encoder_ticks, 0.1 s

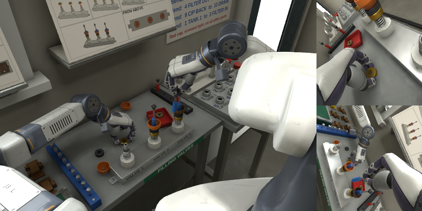R joints 85 21 -58 98 81 -77 -8, 533 48 1053, 24 6 -97, 20 97 11, 0, tips 15 41 124, 24 51 125, 6 53 125, -10 42 60, -21 40 54. L joints 78 55 -86 90 103 -52 -34, 582 228 814, 0 0 -100, -48 88 0, 24, tips 15 -28 124, 24 -67 125, 6 -68 125, -10 -40 64, -21 -39 58. Torso joints 588. Base. Camera -88 152 1484, 79 -6 -61, -8 -100 0
3015,2286,1389,3167,2964,1176,1961,0,15,41,124,24,51,125,6,53,125,-10,42,60,-21,40,54,2935,2679,1065,3076,3224,1459,1656,24,15,-28,124,24,-67,125,6,-68,125,-10,-40,64,-21,-39,58,588,0,0,2048

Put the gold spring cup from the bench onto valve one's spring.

3015,2286,1389,3168,2964,1176,1961,0,16,45,123,23,49,125,6,51,124,-10,42,59,-21,40,54,2947,2683,1072,3083,3226,1445,1665,9,16,-38,121,23,-62,124,6,-62,123,-10,-40,61,-20,-39,55,588,0,0,2048
